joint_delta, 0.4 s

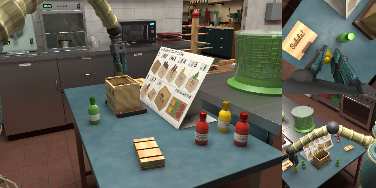R joints 122 -14 11 68 -14 -60 127, 889 4 128, -4 -20 -98, -98 19 0, 22. Torso joints 644. Base. Camera -126 -859 417, 77 55 -32, 57 -82 -2

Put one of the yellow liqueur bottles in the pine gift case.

R560500511532524466552478 T499 B500500500
